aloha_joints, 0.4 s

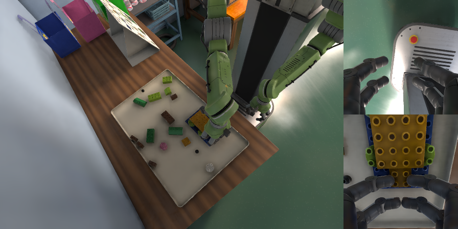R joints -47 17 45 35 139 118 7, 439 185 790, 1 0 -100, -100 0 -1, 16, tips 18 -16 131, 18 17 131, -18 8 129, -18 -8 129. L joints -7 -46 4 105 160 73 -98, 124 193 559, 0 0 -100, 11 -99 0, 40, tips 18 28 146, 18 -28 146, -18 -28 146, -18 28 146. Torso joints 664. Base. Camera 640 332 1516, -15 -43 -89, -77 62 -17
[-0.115, -0.806, 0.064, 1.827, 2.788, 1.277, -1.702, 0.31, 0.018, 0.028, 0.146, 0.018, -0.028, 0.146, -0.018, -0.028, 0.146, -0.018, 0.028, 0.146, -0.821, 0.297, 0.786, 0.605, 2.434, 2.068, 0.126, 0.13, 0.018, -0.016, 0.131, 0.018, 0.017, 0.131, -0.018, 0.008, 0.129, -0.018, -0.008, 0.129, 0.664, 0.000, 0.000, 0.000]

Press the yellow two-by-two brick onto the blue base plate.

[-0.108, -0.806, 0.065, 1.827, 2.788, 1.279, -1.709, 0.32, 0.018, 0.028, 0.146, 0.018, -0.028, 0.146, -0.018, -0.028, 0.146, -0.018, 0.028, 0.146, -0.820, 0.300, 0.746, 0.611, 2.460, 2.023, 0.150, 0.01, 0.018, -0.010, 0.128, 0.018, 0.007, 0.126, -0.018, 0.003, 0.126, -0.018, -0.003, 0.126, 0.664, 0.000, 0.000, 0.000]
